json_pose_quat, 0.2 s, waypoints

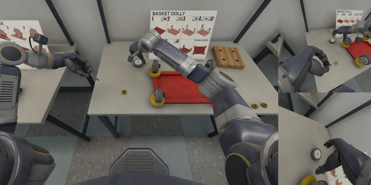R 664 6 122, 26 -17 -95, 74 66 8, 90, tips 15 -6 125, 24 99 126, 7 99 125, -10 40 66, -21 39 60. L 460 231 210, -16 -63 -76, -99 8 15, 18, tips 14 -30 124, 23 -63 125, 6 -63 126, -10 -43 56, -22 -42 51. Base. Head 0 57. Camera 104 1 599, 54 0 -84, 0 -100 0
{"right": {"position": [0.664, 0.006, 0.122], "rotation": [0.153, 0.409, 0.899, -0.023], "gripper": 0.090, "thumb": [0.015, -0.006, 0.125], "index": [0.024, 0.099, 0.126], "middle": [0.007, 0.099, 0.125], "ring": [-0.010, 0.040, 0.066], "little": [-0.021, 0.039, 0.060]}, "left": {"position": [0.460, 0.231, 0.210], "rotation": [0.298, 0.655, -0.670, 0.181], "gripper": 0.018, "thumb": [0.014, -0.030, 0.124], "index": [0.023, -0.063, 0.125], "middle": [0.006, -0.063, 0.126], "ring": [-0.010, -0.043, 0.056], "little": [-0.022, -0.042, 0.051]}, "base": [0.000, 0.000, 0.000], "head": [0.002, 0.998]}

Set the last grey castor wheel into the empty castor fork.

{"right": {"position": [0.702, 0.009, 0.091], "rotation": [0.207, 0.388, 0.895, -0.068], "index": [0.024, 0.099, 0.125]}, "left": {"position": [0.457, 0.251, 0.197], "rotation": [0.252, 0.629, -0.710, 0.191], "gripper": 0.004, "thumb": [0.015, -0.046, 0.119], "index": [0.022, -0.055, 0.123], "middle": [0.005, -0.054, 0.123], "little": [-0.021, -0.042, 0.051]}}
